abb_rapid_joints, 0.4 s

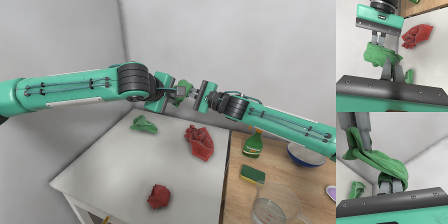R joints 86 28 -87 89 26 8 -4, 711 83 1151, 37 92 9, 35 -23 91, 4. L joints 103 45 -86 121 58 -64 -29, 625 99 1148, 76 -34 -56, -51 23 -83, 5. Torso joints 590. Base. Head 12 32. Camera 144 19 1403, 83 18 -53, 21 -98 0
T_ROB_R: MoveAbsJ [86.4,28.4,-87.0,89.3,25.9,8.3,-4.4], vmax, fine, tool0;
T_ROB_R: g_MoveTo 4.3;
T_ROB_L: MoveAbsJ [103.2,45.4,-86.0,120.6,57.7,-64.2,-28.8], vmax, fine, tool0;
T_ROB_L: g_MoveTo 5.5;
Set_torso [590.1];
Set_base [0.0,0.0,0.0];
Set_head [12.0,32.0];

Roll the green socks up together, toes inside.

T_ROB_R: MoveAbsJ [87.0,28.6,-88.0,89.2,30.7,9.2,2.0], vmax, fine, tool0;
T_ROB_R: g_MoveTo 4.6;
T_ROB_L: MoveAbsJ [102.9,45.4,-86.0,119.8,58.1,-63.5,-29.9], vmax, fine, tool0;
T_ROB_L: g_MoveTo 4.9;
